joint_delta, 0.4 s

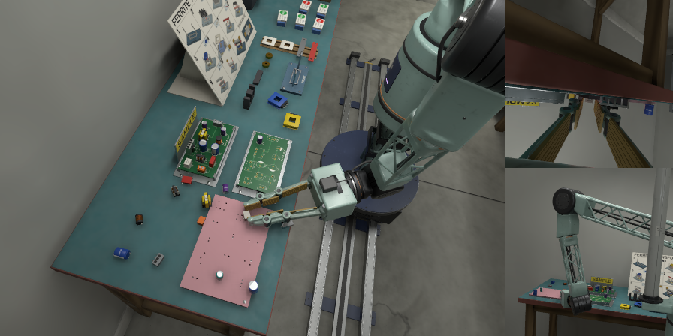R joints -75 72 125 45 -92 12, 456 688 28, 86 49 -16, -50 87 0, 29. Torso joints 158. Base. Camera 418 1045 772, 9 -54 -84, -96 -28 7

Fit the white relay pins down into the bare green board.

R500500500500500500471 B500500500
